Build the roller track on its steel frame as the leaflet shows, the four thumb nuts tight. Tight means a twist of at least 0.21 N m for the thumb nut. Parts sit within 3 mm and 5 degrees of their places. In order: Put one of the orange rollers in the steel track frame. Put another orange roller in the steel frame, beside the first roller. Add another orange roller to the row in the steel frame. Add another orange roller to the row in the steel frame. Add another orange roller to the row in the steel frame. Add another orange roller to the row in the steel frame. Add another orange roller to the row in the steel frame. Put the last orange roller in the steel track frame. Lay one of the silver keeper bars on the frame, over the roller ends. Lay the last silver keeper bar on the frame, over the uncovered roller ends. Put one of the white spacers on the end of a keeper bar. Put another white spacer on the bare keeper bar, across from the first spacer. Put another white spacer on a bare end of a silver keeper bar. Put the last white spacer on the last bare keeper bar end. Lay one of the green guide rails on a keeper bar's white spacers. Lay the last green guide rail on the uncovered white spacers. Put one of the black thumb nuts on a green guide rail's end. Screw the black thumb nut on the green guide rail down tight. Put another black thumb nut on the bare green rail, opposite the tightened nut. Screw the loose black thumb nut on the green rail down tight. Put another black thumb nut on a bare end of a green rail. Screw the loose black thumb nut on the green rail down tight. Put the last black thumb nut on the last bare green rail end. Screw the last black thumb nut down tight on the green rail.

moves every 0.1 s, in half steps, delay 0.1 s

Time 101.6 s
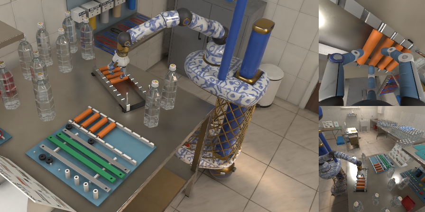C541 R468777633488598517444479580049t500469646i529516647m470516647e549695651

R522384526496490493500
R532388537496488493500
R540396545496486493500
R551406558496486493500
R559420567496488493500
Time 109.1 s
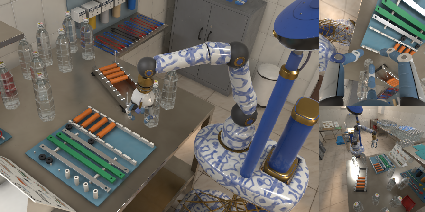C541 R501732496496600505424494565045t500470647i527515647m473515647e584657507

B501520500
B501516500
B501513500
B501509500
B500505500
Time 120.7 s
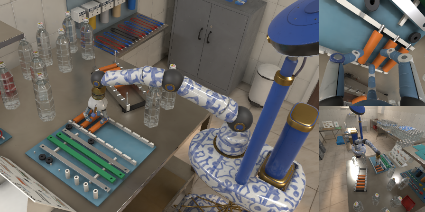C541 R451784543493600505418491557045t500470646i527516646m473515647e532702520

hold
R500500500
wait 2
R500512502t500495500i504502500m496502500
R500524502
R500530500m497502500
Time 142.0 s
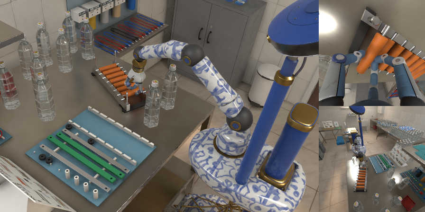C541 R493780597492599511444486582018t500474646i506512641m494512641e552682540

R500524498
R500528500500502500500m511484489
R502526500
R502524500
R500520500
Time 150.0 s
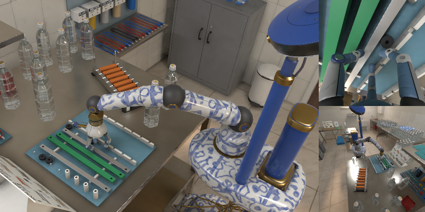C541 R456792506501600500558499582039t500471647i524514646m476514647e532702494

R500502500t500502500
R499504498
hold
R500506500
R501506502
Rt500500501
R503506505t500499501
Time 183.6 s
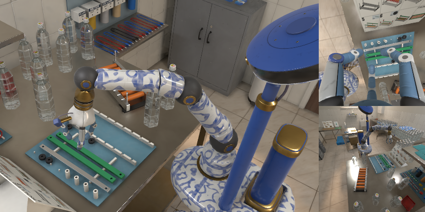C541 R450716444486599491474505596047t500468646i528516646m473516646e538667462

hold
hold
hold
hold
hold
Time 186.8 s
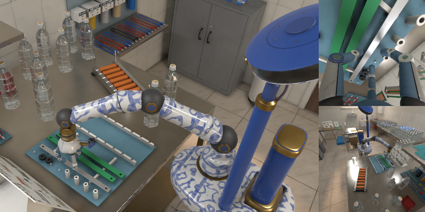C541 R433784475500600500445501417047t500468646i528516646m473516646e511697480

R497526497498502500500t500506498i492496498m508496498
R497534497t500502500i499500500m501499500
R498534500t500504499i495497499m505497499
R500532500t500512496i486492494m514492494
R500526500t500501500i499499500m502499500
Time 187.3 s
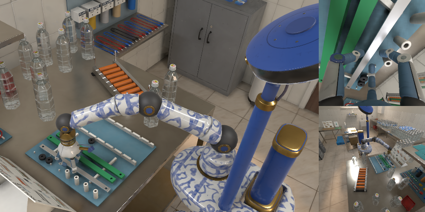C541 R433791475501600500444500417037t500473645i523513645m477513645e509701480

R500514500t500496502i505503502m495503502
Rt500492503i509505504m490505504
hold
R502500500t500499501
Rm500501500
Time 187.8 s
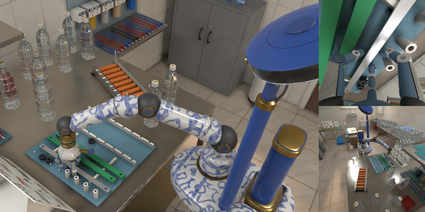C541 R432794475501600500444500417042t500470647i525514646m475514646e508702480

Rt500501500
Rt500504500i498499500m502499500
Rt500509500i493496500m507496500
Rt500511500i490494500m510494500
Rt500504498i495497498m505497498
Rt500510495i488493494m512493494
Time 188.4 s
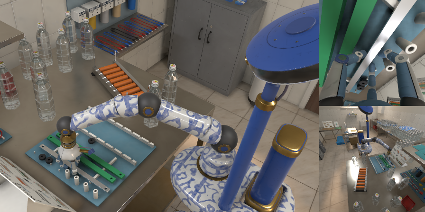C541 R433794475501600500444500417029t500478647i520512647m480512647e508702480

Rt500518490i480487487m520487487
R500498500t500523488i478485485m522485485
Rt500523487i485486489m514486489
Rt500524488i486487490m514487490
Ri486487490
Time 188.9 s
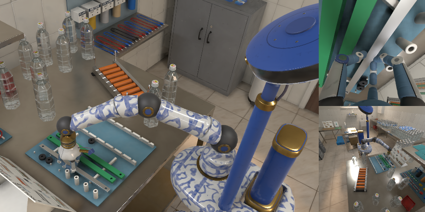C541 R433794475501600500444500417012t500479646i506508641m494508640e508702480

hold
hold
hold
R500478500
R502454500500502500500
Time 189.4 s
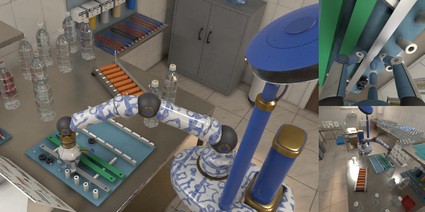C541 R433794475501600500444500417012t500479646i506509641m494509641e508702480

R503422503500510500500
R506396510500518500500
R512380519498526500500
R517376529499534498500
R525378541499538498500
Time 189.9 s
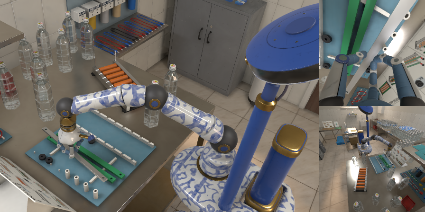C541 R434769478500600499432499427012t500479646i506509641m494509641e514692481

R530384551499542498500
R540392564499544496500
R543400575497546495500
R549410585497548495500
R555420592499550496500
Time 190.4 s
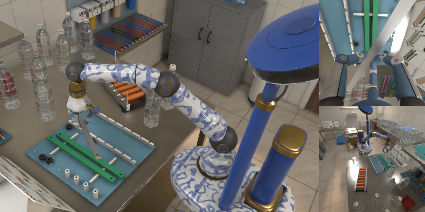C541 R445738496502600497407500464012t500479646i506509641m494509641e525678487

R557430599499550496500
R559438602499548496500
R560450606499546496500
R562458606499546496500
R565464611501542496500
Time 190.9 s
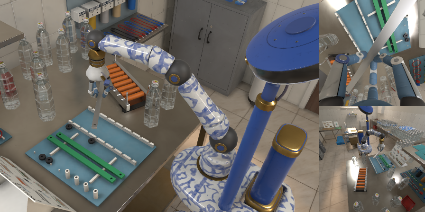C541 R461722523502600495400503507012t500479646i506509641m494509641e534672496

R565470611501538496500
R563476609501534496500
R559484602499528496500
R544490577501520496500
R530496553500512498500
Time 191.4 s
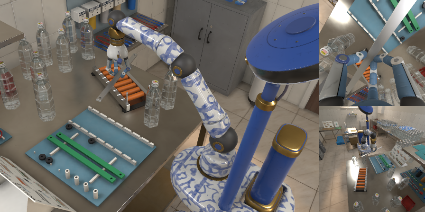C541 R476717548504600493406506534012t500479646i506509641m494509641e539672505

R514498524
hold
hold
hold
hold
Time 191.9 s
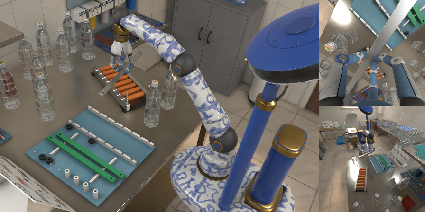C541 R479717553504600494407506537012t500479646i506509641m494509641e539674508

hold
B500498500
B499494501
B498489501
B498484501
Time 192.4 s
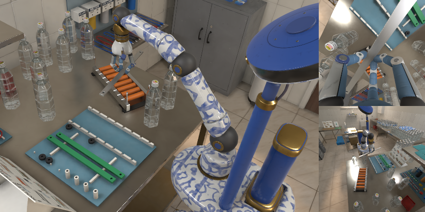C541 R480717554504600494407506537012t500479646i506509641m494509641e540674509

B498480502
B497476502
B496472502
B496467503
B496463504
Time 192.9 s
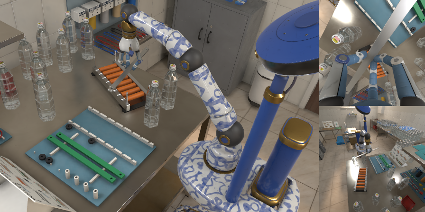C541 R488717562504600494407506536012t500479646i506509641m494509641e547674517

B495460504
B494456504
B494453504
B494451504
B494449505
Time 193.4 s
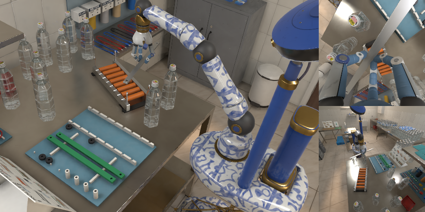C541 R502717578504600494406506535012t500479646i506509641m494509641e561674533

B494446505
B493443505
B493442505
B493442505
B493441505
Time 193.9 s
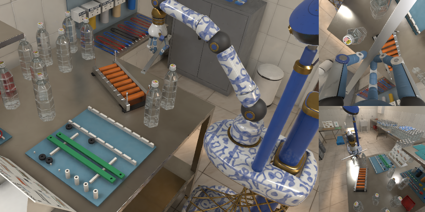C541 R519717599504600494406506533012t500479646i506509641m494509641e579674555

B492441506
B492440506
B493441505
B493442505
B493442505
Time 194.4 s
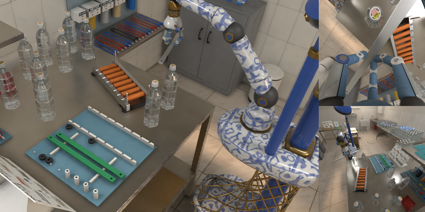C541 R539717624504600494405506531012t500479646i506509641m494509641e603674583

B493445505
B493445505
B494448505
B494450505
B494453504
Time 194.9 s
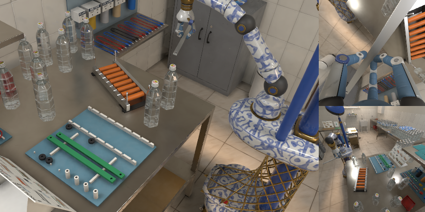C541 R554717642504600494405506529012t500479646i506509641m494509641e616674601

B495456504
B495461503
B495464503
B496468503
B497471503
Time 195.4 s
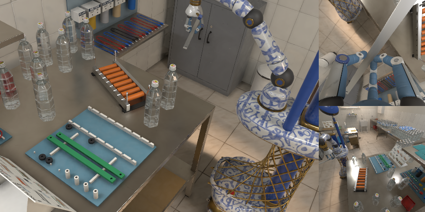C541 R566717658504600494404506528012t500479646i506509641m494509641e629674618

B497475502
B497479502
B498485501
B499490501
B499494501
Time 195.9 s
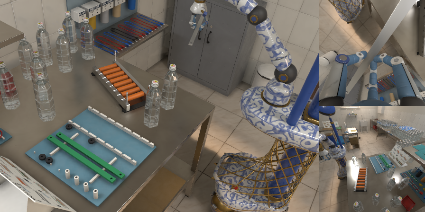C541 R572717666504600494404506528012t500479646i506509641m494509641e636674628

B500497501
B503496505
B506492511
B510486518
B513481525
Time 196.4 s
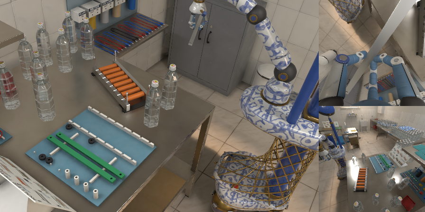C541 R571717667505600494403506525012t500479646i506509641m494509641e636674630

B517476532
B521472539
B524468544
B527464550
B531460555
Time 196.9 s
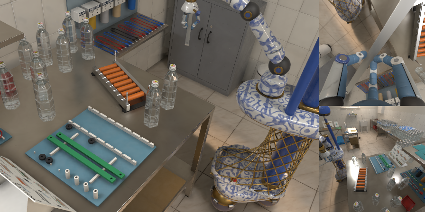C541 R557717666505600495401506510012t500479646i506509641m494509641e628674640

B534456560
B536453565
B538451569
B541448572
B543445576
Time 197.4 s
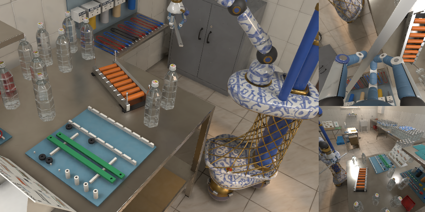C541 R537717660506600497401506485012t500479646i506509641m494509641e611674652

B544445577
B545443580
B545443580
B547441582
B547441582
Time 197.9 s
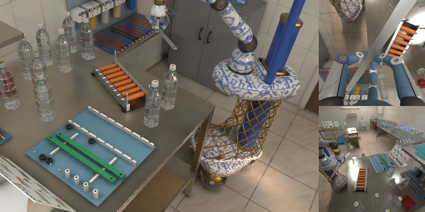C541 R517717649507600498409506460012t500479646i506509641m494509641e593674660

B547441582
B546442581
B544445578
B543446576
B541448572
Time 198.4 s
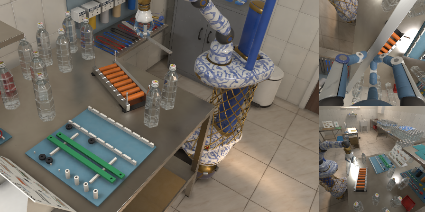C541 R498717628507600501427506432012t500479646i506509641m494509641e564674663

B539450569
B536453565
B534455562
B531459556
B528463550
